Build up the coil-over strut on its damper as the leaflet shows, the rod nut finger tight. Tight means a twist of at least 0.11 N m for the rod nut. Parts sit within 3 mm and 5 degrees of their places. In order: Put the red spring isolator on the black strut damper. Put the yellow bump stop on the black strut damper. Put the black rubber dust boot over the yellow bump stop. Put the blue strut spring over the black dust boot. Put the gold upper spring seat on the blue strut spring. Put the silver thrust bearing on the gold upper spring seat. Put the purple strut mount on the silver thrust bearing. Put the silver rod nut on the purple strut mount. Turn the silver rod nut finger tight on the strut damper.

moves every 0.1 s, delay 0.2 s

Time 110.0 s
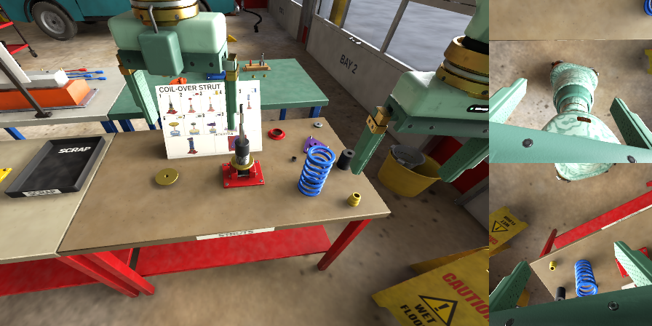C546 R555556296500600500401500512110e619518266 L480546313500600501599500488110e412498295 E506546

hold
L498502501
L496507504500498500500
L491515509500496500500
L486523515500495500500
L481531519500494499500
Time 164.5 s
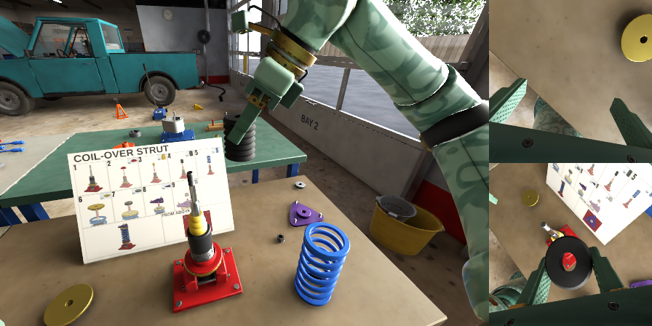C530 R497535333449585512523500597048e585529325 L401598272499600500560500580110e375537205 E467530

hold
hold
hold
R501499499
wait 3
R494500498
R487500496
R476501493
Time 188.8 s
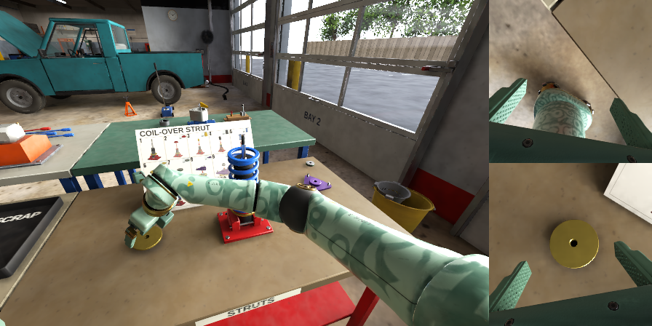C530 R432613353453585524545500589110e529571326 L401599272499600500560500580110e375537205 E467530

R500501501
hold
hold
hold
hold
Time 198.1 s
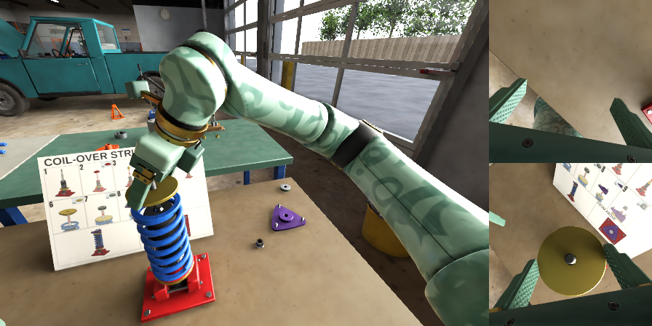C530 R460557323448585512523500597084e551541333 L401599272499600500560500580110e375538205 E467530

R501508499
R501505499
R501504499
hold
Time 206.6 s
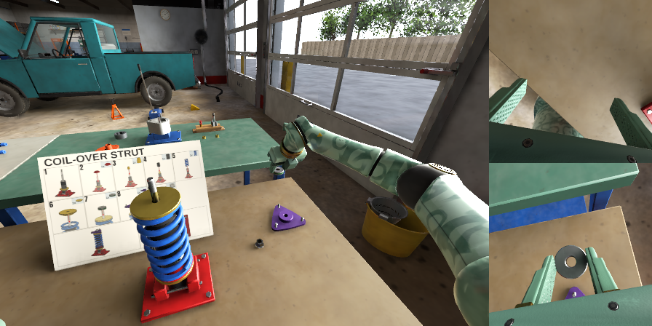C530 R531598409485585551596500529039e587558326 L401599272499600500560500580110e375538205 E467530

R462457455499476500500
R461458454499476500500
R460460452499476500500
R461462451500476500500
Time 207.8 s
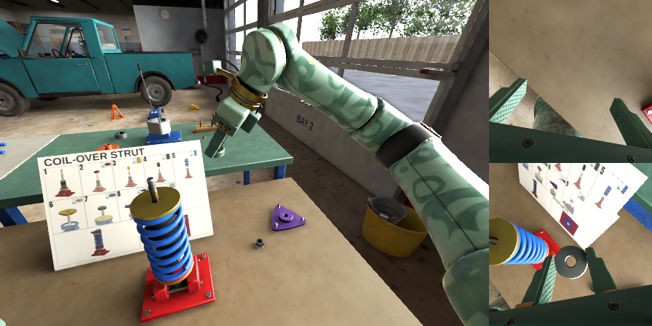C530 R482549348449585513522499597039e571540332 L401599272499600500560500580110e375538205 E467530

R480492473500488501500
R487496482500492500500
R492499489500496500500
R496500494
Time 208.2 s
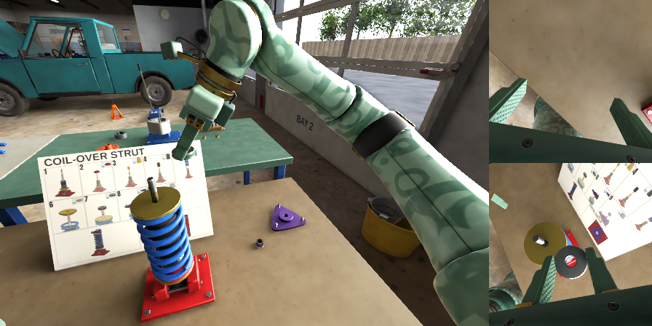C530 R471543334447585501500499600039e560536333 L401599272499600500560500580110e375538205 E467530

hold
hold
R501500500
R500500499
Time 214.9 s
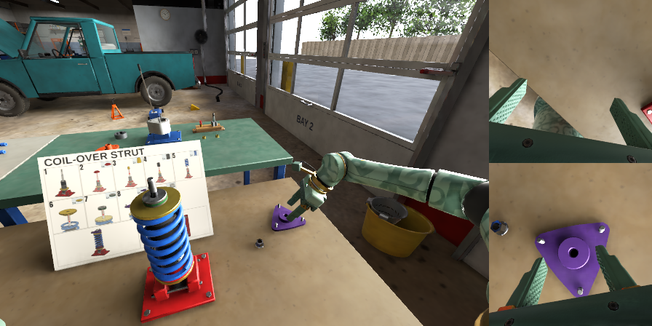C530 R536620377449585512522500597064e606560312 L401599272499600500560500580110e375538205 E467530

R499507500
R500503500500500500500
hold
hold
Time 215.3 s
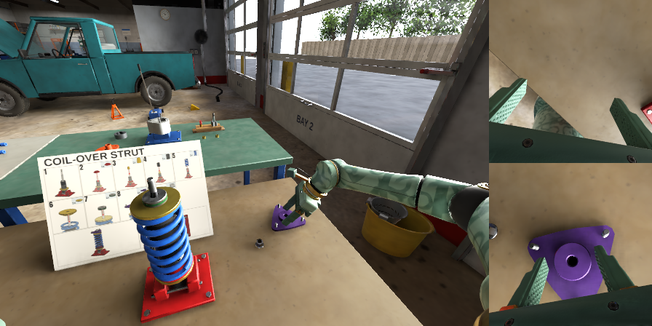C530 R534625378449585512522500597061e604562314 L401599272499600500560500580110e375538205 E467530

R500499499500500500460
R500499500500500500460
R500499500500500500460
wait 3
R500499499500500500460
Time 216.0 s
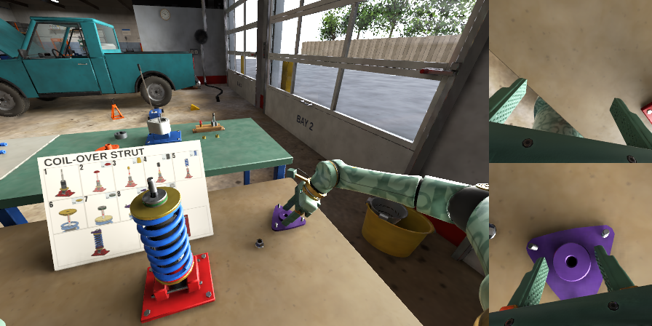C530 R534626378449585512522500597061e604563314 L401599272499600500560500580110e375538205 E467530

R500499499500500500490
R500499499500500500490
R500500500500500500490
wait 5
R500493500
R499484499
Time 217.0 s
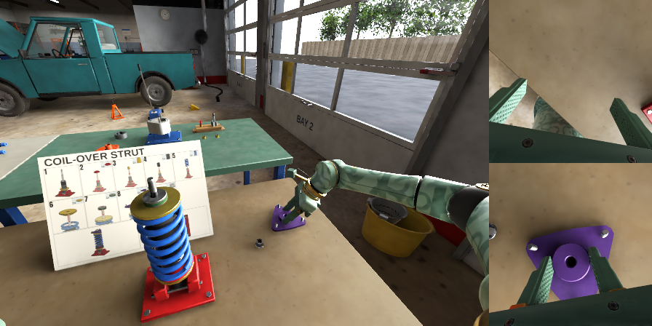C530 R534626378449585512522500597047e604563314 L401599272499600500560500580110e375538205 E467530

R495468498
R491455496
R485448492
R480447489500500501500
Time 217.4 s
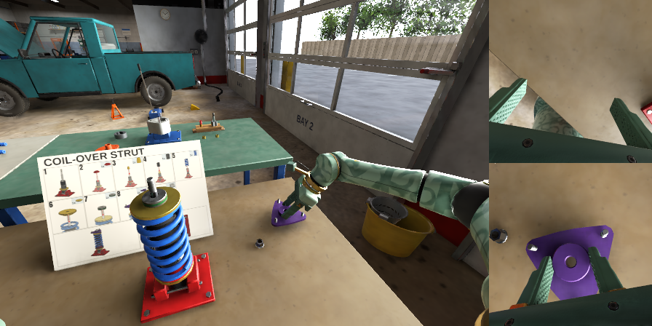C530 R534620377449585512522500597047e604561314 L401599272499600500560500580110e375538205 E467530

R477447487
R475449485
R473451483
R472452482
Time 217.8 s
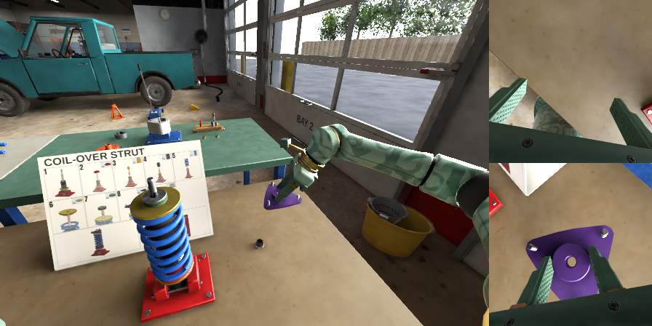C530 R525596372449585512523500597047e604556314 L401599272499600500560500580110e375538205 E467530

R471453480
R470454478
R469456476
R468457475
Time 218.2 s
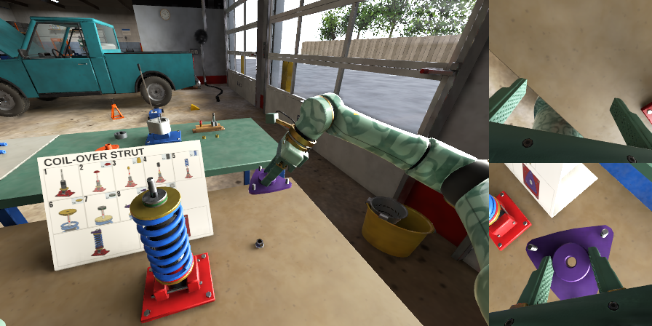C530 R514577365449585512522500597047e599553319 L401599272499600500560500580110e375538205 E467530

R468458474e476484514
R467459473
R467461472
R466464470
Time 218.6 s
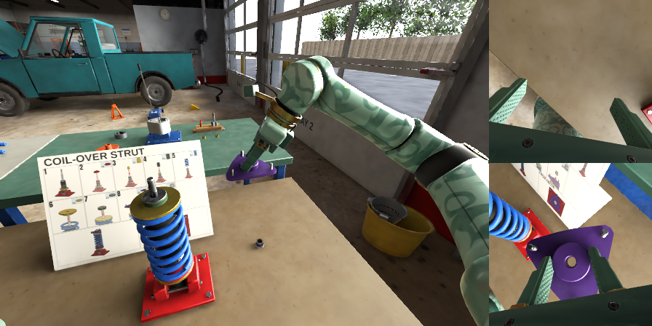C530 R502562356449585512522500597047e590548325 L401599272499600500560500580110e375537205 E467530

R466468470501500501500
R468472470
R472479473
R478487478
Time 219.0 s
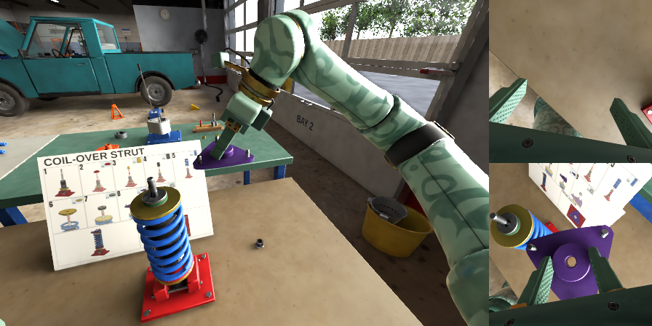C530 R486546342449585512522499597047e576540330 L401599272499600500560500580110e375537205 E467530

R485494485
R491498491
R496499495
hold
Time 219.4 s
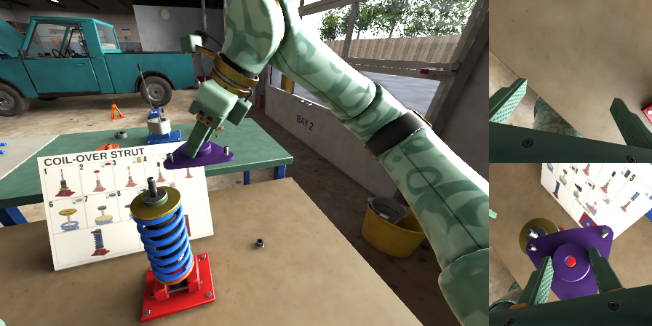C530 R478542335449585512522500597047e566535332 L401599272499600500560500580110e375537205 E467530

R501499499
hold
hold
hold
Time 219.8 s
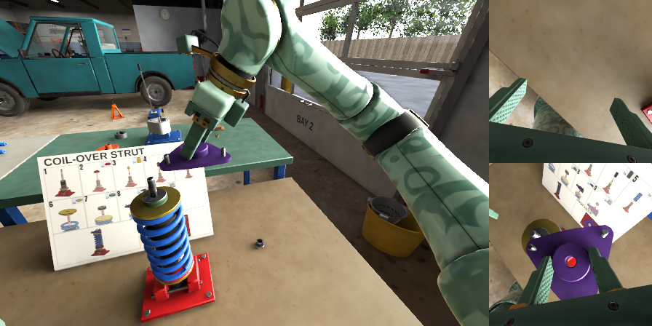C530 R477542334448585512522500597047e565535332 L401599272499600500560500580110e375537205 E467530

R495499496
R489499492
R480500486
R473500481
R469501479
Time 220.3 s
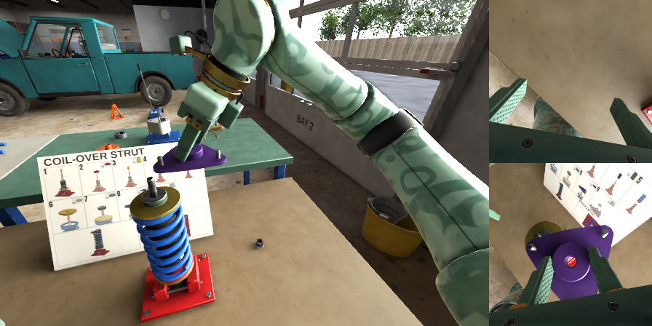C530 R474542332449585512522500597047e563535332 L401599272499600500560500580110e375537205 E467530

R470502479
R476503484
R484503489
R493506494
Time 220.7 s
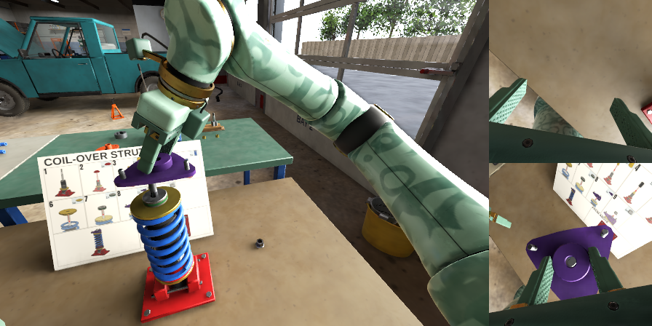C530 R462543324449585512522500597047e551533333 L401599272499600500560500580110e375537205 E467530

R499509497
R501510499
R501509500
R501513499
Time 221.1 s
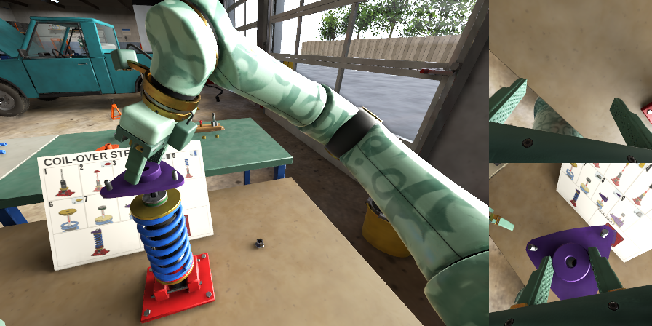C530 R458546322448585512522500597047e547535333 L401599272499600500560500580110e375537205 E467530

R501519500
R500525500
R500530500
R500534500
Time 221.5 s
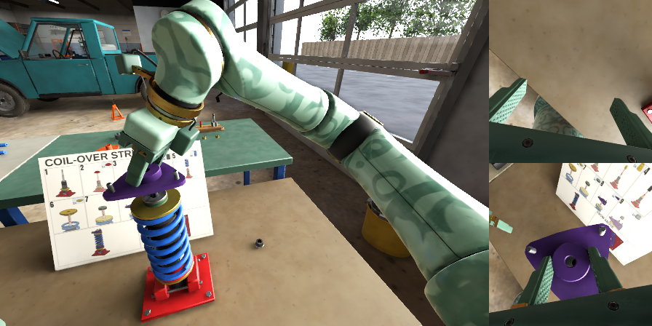C529 R458547323445582515523498597046e548537334 L401599272499600501560500580110e374538206 E467530

R499501503500500500500 L499501502
hold
L500499501
hold
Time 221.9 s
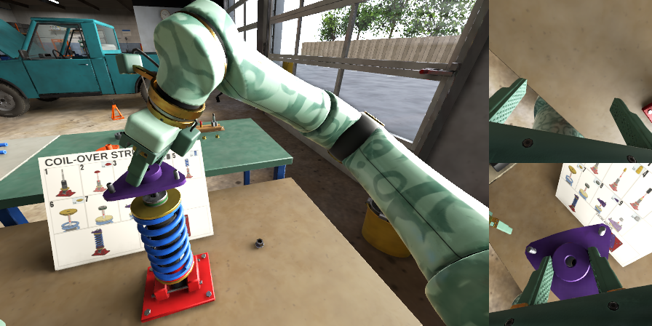C530 R458547323444582516523497597046e549537333 L401599272500600500560500580110e375538205 E467530

hold
R501501500499501500500
R503500501499505500500
R505500502500508500500
R504499501
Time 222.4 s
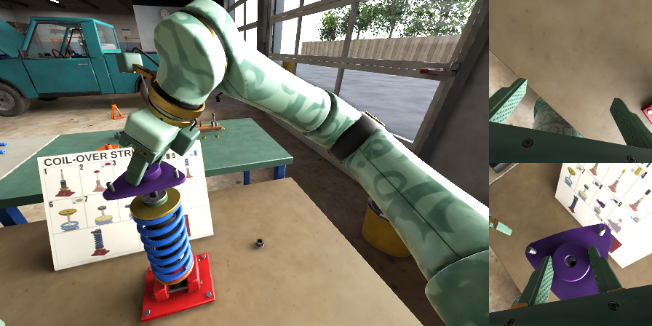C530 R458547323444581516523497597046e549537333 L401599272499600501560500580110e375538205 E467530

hold
R500500500
R501503499
R501505499
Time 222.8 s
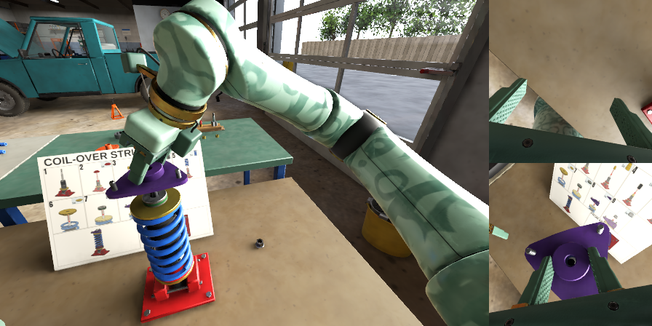C530 R459547323446582520530497595045e550536333 L401599272499600500560500580110e375538205 E467530

R501506500
R500505500
R501505500
R501505500
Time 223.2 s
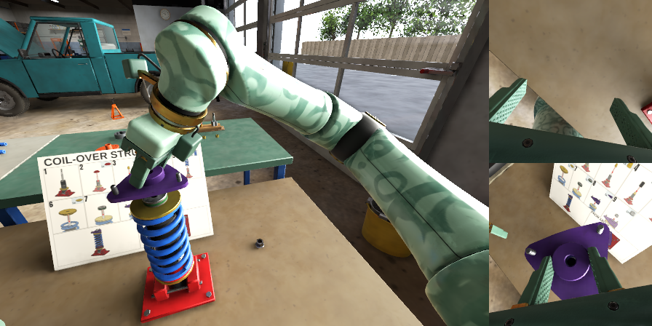C530 R459549323445582519530497595045e550537333 L401599272499600500560500580110e375538205 E467530

R501505500
R501505500
R501505500
R501505500
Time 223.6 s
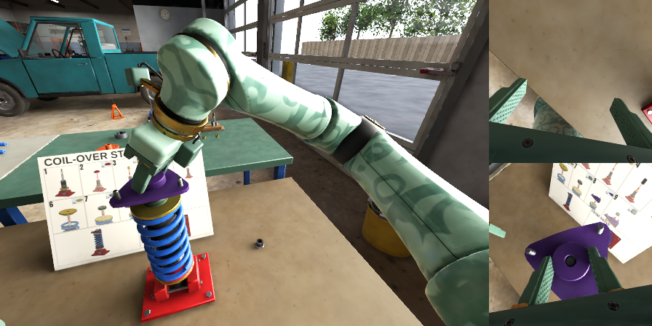C530 R459551323445582519530497595045e551539333 L401599272499600500560500580110e375538205 E467530

R501505500
R501505500
R501505500
R501505500
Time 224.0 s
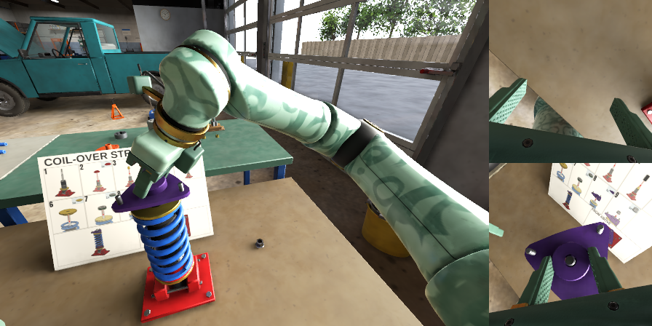C530 R460554323445582519530497595045e551541334 L401599272499600500560500580110e375538205 E467530

R501504500
R500504500
hold
hold
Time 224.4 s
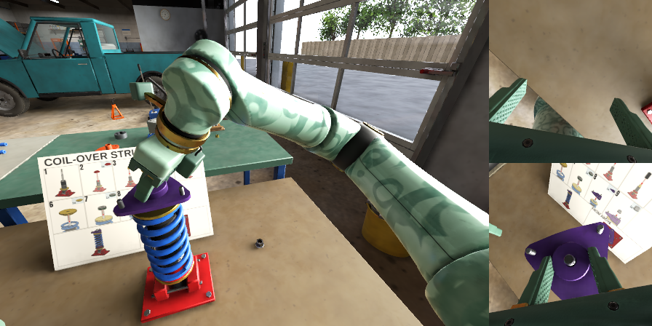C530 R459556323445581519530498595045e552542334 L401599272499600501560500580110e375538205 E467530

R500503500500503498500
R501503500501506498500
R500502500501505499500
hold
hold
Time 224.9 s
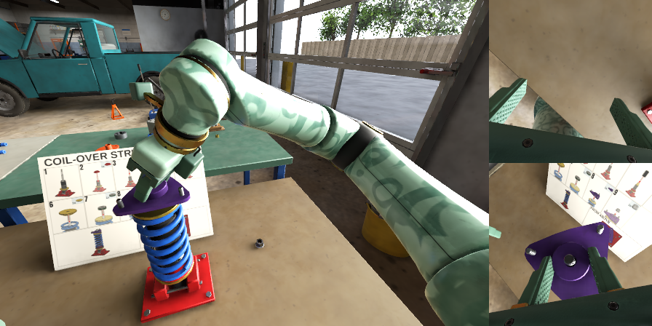C530 R459556323446581521532498595045e551541334 L401599272499600500560500580110e375538205 E467530

hold
hold
R500502500500500499520
hold
hold
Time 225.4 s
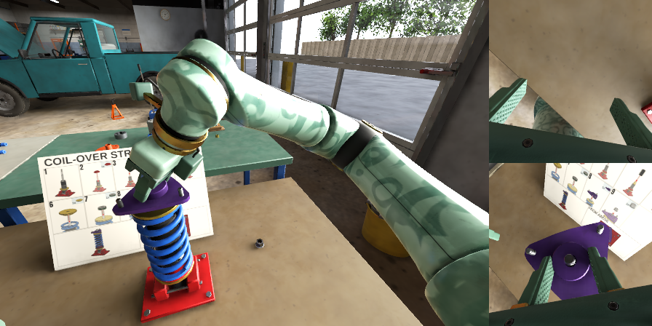C530 R459556323446581523535497594045e551541334 L401599272499600500560500580110e375538205 E467530

hold
R501502498
R504498497499500500500
R509493496498500500500
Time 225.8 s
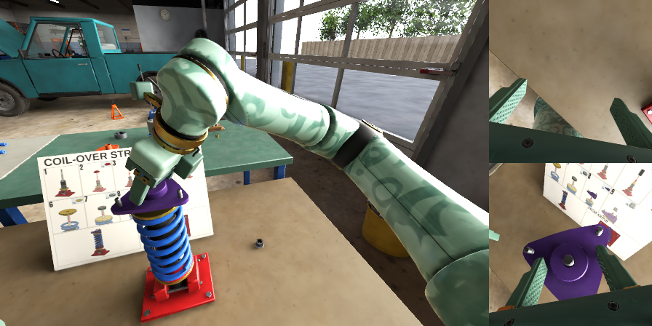C530 R460555324446581523536497593065e551541334 L401599272499600500560500580110e375538205 E467530

R520487497498500500500
R530487498499501499496
R539498502498504497500
R543511506497508494497
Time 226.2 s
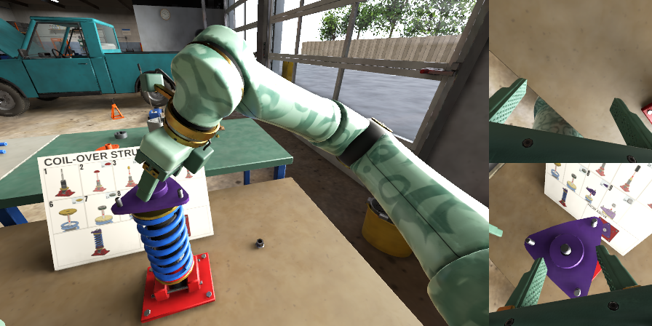C530 R465552322446582521536500593065e554540333 L401599272500600500560500580110e375538205 E467530

R544524510496511491500
R542533513495512489496
R539539514494513489500
R535542514494513490496
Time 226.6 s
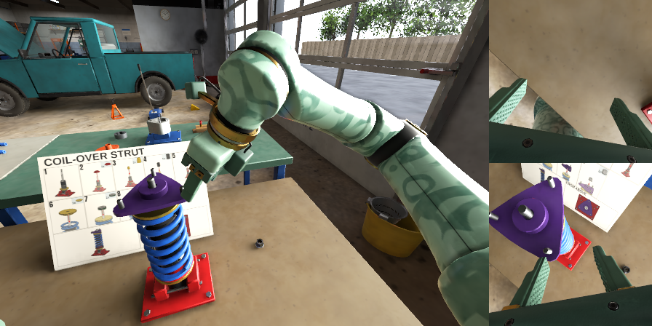C530 R482558325456587523547500588054e567540332 L401599272500600501560500580110e375538205 E467530

R532544514494513490500
R530544515494513490496
R528545514493513491500
R527546514493513492500
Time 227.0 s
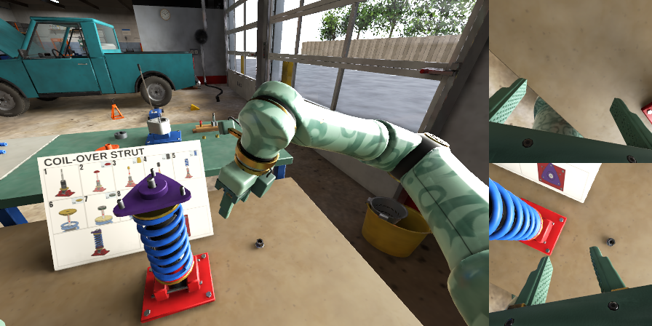C530 R496576332473594522562499578046e578546330 L401599272499600500560500580110e375538205 E467530

R526546514492513492500
R524546514492513492500
R522546514492513493500
R521545513492513493500
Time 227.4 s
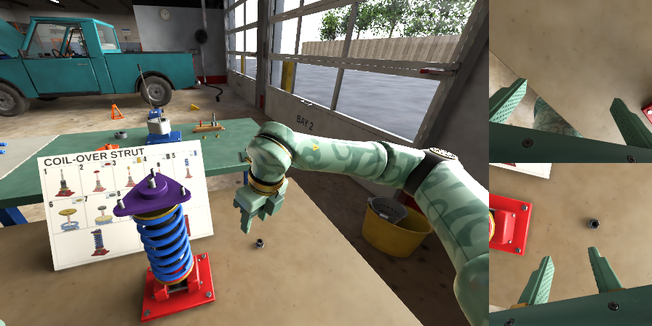C530 R506593337486598515574500567046e584552327 L401599272499600501560500580110e375538205 E467530

R519540511493511494500
R515533509494509495500
R510523506496506497500
R506513503498504499500
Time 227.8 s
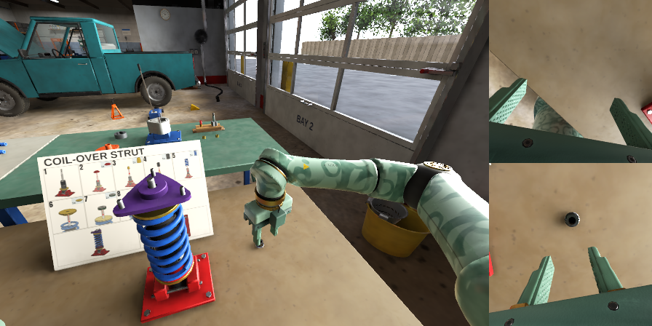C530 R515613343499600503586499551046e586558326 L401599272499600500560500580110e375538205 E467530

R503506501
hold
R500499500500500500500
hold
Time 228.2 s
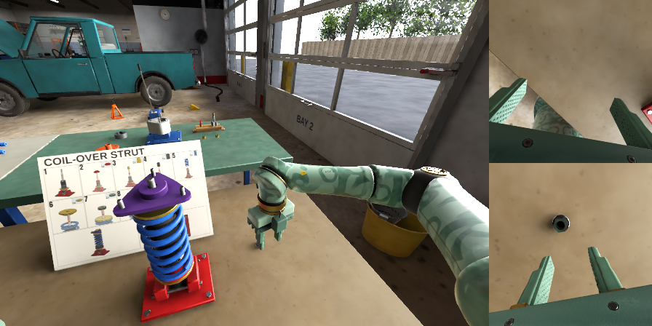C530 R517619345501600500588499547046e587561325 L401599272499600500560500580110e375538205 E467530

hold
R499499501500498500500
R497499503500495500500
R495499506500491501500
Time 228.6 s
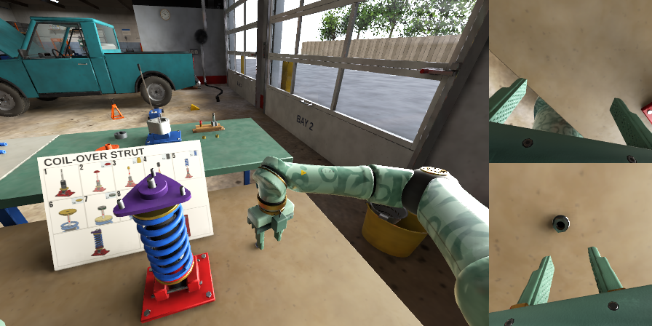C530 R517618345501600500588499547046e587561325 L401599272499600500560500580110e375538205 E467530

R493499508500488501500
R492501510500485500500
R492503511500483500500
R493507509500483500500
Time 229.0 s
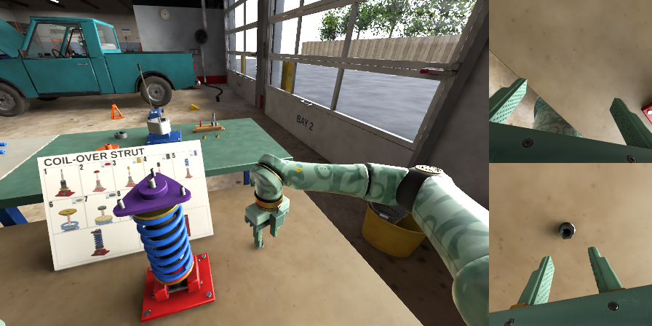C530 R515618347500600500582500557046e585561326 L401599272499600500560500580110e375538205 E467530

R495510506500484500500
R497510504500486500500
R499510502500489500500
R500512500500493500500
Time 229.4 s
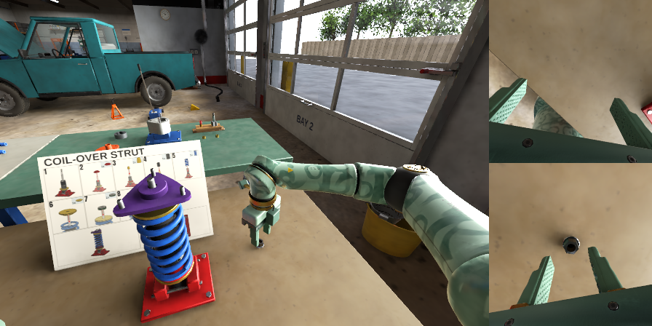C530 R512622351500600500564500577046e580561328 L401599272499600500560500580110e375538205 E467530

R501514499500497500487
R500512500
R500508500
hold
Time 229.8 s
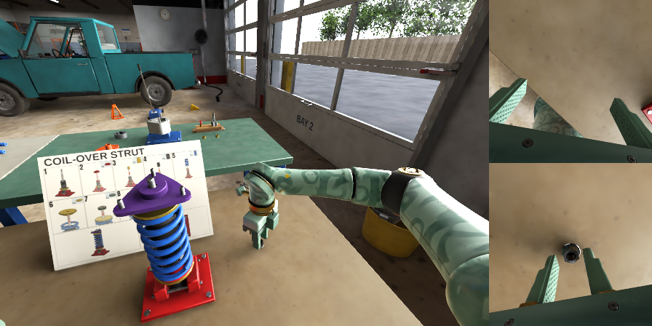C530 R512627351500600499557500582033e579563328 L401599272499600500560500580110e375538205 E467530

hold
hold
R500499499500500500467
hold
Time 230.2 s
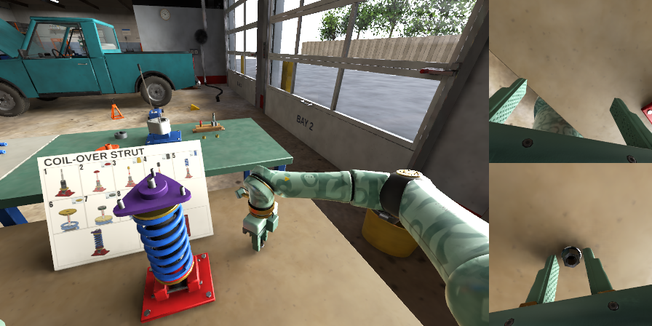C530 R512628351500600499557500582033e579564328 L401599272499600500560500580110e375538205 E467530

hold
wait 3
R501494500
R500485500501500500500
R499472499
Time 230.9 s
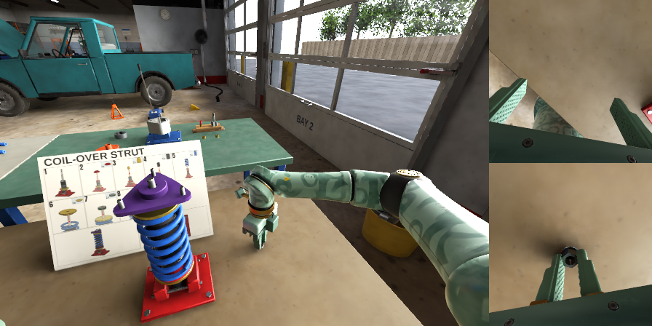C530 R512628351500600499557500582018e579564328 L401599272499600500560500580110e375538205 E467530

R497460498500498500500
R493447497499487500500
R490439495499475499500
R485436492500469499500
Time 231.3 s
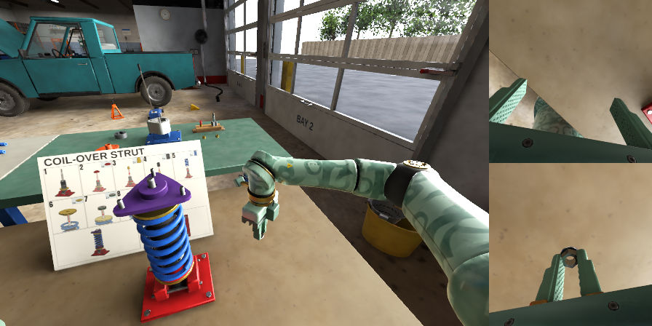C530 R511615351500600500555500584018e580559328 L401599272499600500560500580110e375538205 E467530

R482437490500467500500
R478438488499467500500
R475440485499467500500
R471443482500468500500
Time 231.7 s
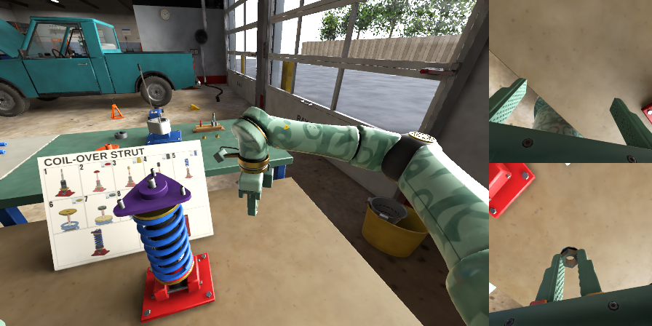C530 R505589348500600501513499599018e576546331 L401599272499600500560500580110e375538205 E467530

R467445480500468500500
R464448478500468500500
R461452476500467500500
R459458474500468500500
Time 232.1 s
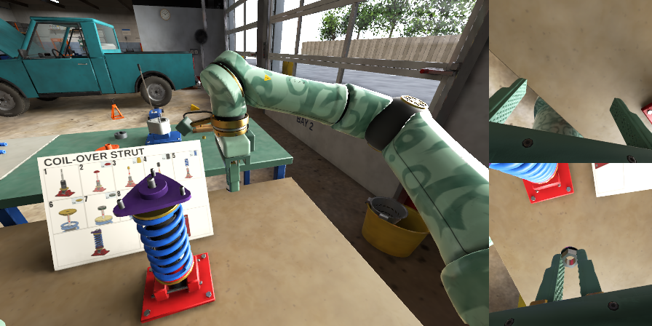C530 R492566340500600501467499594018e564530331 L401599272499600500560500580110e375538205 E467530

R457464474500470500500
R459473475500473500500
R463481478500476500500
R469489482500481501500
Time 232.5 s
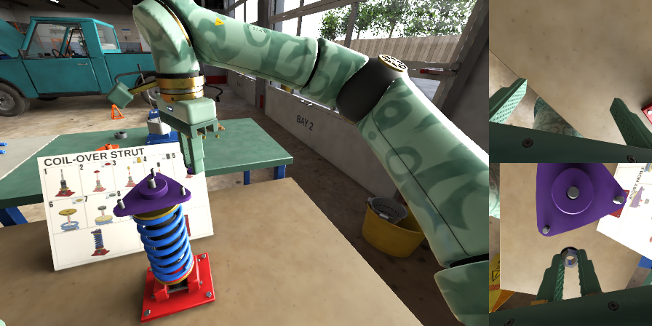C530 R475549330500600501429500570018e546516327 L401599272499600500560500580110e375538205 E467530

R475494486500486501500
R484499491500490501500
R491501495500494500500
R496501498500497500500
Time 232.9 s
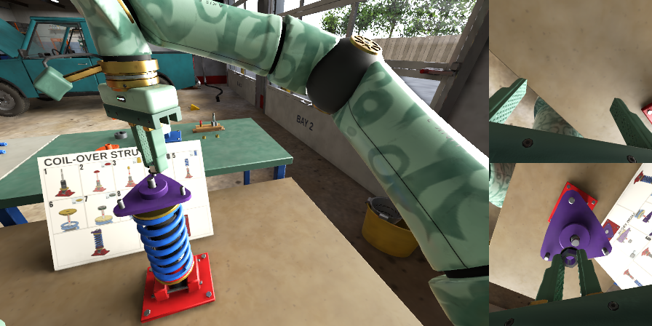C530 R464546323500600501414500552018e533511322 L401599272499600500560500580110e375538205 E467530

hold
hold
hold
R501501500e500506503
R500503500e500506503
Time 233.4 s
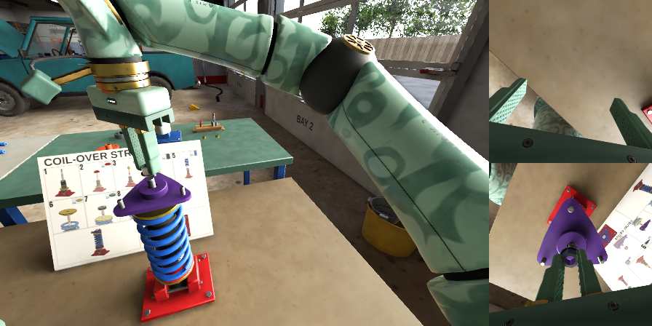C530 R461546322500600501411500546018e530511321 L401599272499600500560500580110e375538205 E467530

R500505501499500500500
R500505501
R501505500
R500505500
